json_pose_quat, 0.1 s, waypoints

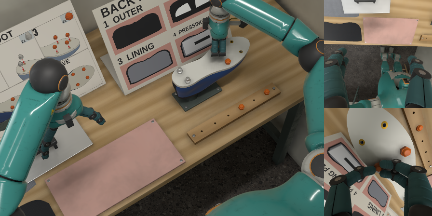R 618 -302 138, 1 0 -100, -87 49 0, 7, tips 0 -13 129, 12 11 131, -12 10 132. L 455 224 357, 0 0 -100, 0 -100 0, 126, tips 0 75 145, 12 -74 147, -12 -74 147. Base. Camera -151 303 1386, 46 -24 -85, -52 -86 -4
{"right": {"position": [0.618, -0.302, 0.138], "rotation": [0.003, -0.505, 0.863, 0.001], "gripper": 0.007, "thumb": [0.000, -0.013, 0.129], "index": [0.012, 0.011, 0.131], "middle": [-0.012, 0.010, 0.132]}, "left": {"position": [0.455, 0.224, 0.357], "rotation": [0.000, 1.000, 0.000, 0.000], "gripper": 0.126, "thumb": [0.000, 0.075, 0.145], "index": [0.012, -0.074, 0.147], "middle": [-0.012, -0.074, 0.147]}, "base": [0.000, 0.000, 0.000]}

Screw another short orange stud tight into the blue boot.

{"right": {"position": [0.618, -0.304, 0.138], "rotation": [0.000, -0.043, 0.999, 0.002], "gripper": 0.000, "thumb": [0.000, -0.001, 0.122], "index": [0.012, 0.000, 0.125], "middle": [-0.012, -0.001, 0.125]}, "left": {"position": [0.455, 0.223, 0.357]}}
